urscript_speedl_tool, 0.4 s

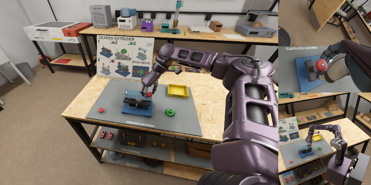R 50 365 398, 0 100 0, -85 0 -52, 29, tips 14 19 104, 21 61 105, 5 61 105, -8 36 47, -18 35 43. Base. Head -24 42. Camera 492, 0 67 74, 100 0 0

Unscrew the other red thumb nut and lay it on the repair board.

speedl(in_tool([0.002, -0.001, -0.002, 0.01, -0.01, 2.01]), a=5)
rq_move(155)
set_thumb([-0.003, -0.005, 0.000])
set_index([0.000, -0.003, 0.000])
set_middle([0.000, -0.004, 0.000])
set_ring([0.001, -0.003, 0.011])
set_little([0.000, -0.005, 0.010])
set_base([0.000, 0.000, 0.000])
set_head([0.00, 0.00])
